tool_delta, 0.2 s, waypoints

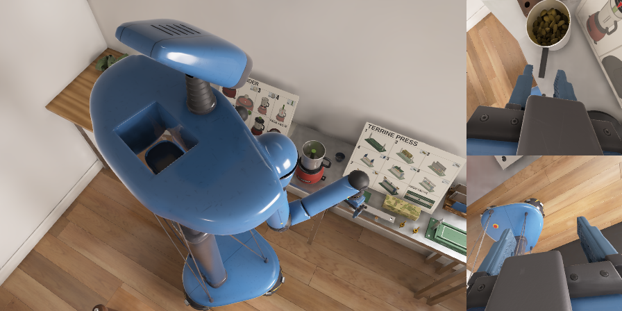R 386 1376 602, 0 100 0, 67 0 -74, 94. L -151 1442 1076, -49 82 28, 85 37 38, 34. Base. Camera 1549, -5 85 53, 100 6 0

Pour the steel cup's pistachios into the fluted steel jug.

R500500500 L497500561500500500506 B501500500
